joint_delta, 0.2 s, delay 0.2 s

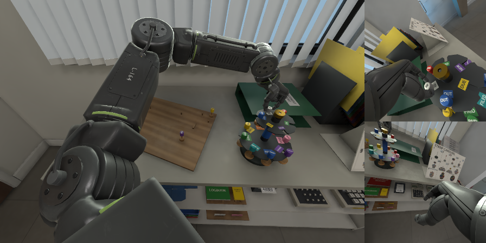R joints 82 93 -76 126 94 -55 24, 423 -300 203, -7 26 -96, 97 25 0, 26, tips 13 13 104, 13 66 106, 5 37 62, -8 34 56, -18 33 50. L joints 114 42 -118 88 99 -42 16, 621 171 207, 1 -1 -100, -87 49 -2, 11, tips 13 -22 105, 13 -55 106, 5 -37 56, -9 -34 50, -18 -34 45. Torso joints 642. Base. Head 49 45. Camera 107 61 555, 46 54 -70, 76 -65 0

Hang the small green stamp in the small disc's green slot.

R501500501501500498501499t500500500m500500500r500500500l500500500 L581601471591501462502512t500507500i500490499m500500506r500500504l500500503 T499 B500500500 E499500
